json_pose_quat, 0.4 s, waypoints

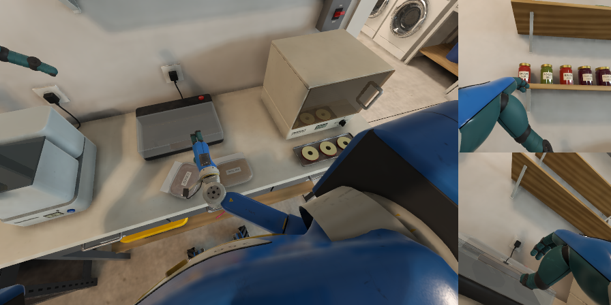R 517 -50 124, 84 3 -55, 54 -18 82, 44, tips 15 18 124, 21 76 125, 4 77 125. L 574 172 532, 55 -71 -43, -77 -23 -59, 96, tips 15 32 111, 21 -125 111, 4 -126 112. Camera 116 -25 688, 48 -20 -85, -38 -93 0
{"right": {"position": [0.517, -0.050, 0.124], "rotation": [0.294, 0.671, 0.569, 0.374], "gripper": 0.044, "thumb": [0.015, 0.018, 0.124], "index": [0.021, 0.076, 0.125], "middle": [0.004, 0.077, 0.125]}, "left": {"position": [0.574, 0.172, 0.532], "rotation": [0.051, 0.579, -0.617, 0.530], "gripper": 0.096, "thumb": [0.015, 0.032, 0.111], "index": [0.021, -0.125, 0.111], "middle": [0.004, -0.126, 0.112]}}

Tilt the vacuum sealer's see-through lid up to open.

{"right": {"position": [0.502, -0.011, 0.077], "rotation": [0.342, 0.656, 0.596, 0.312], "gripper": 0.041, "index": [0.021, 0.075, 0.125], "middle": [0.004, 0.075, 0.125]}, "left": {"position": [0.568, 0.167, 0.515], "rotation": [0.036, 0.552, -0.654, 0.517], "thumb": [0.015, 0.033, 0.110], "index": [0.021, -0.126, 0.110], "middle": [0.004, -0.127, 0.112]}}
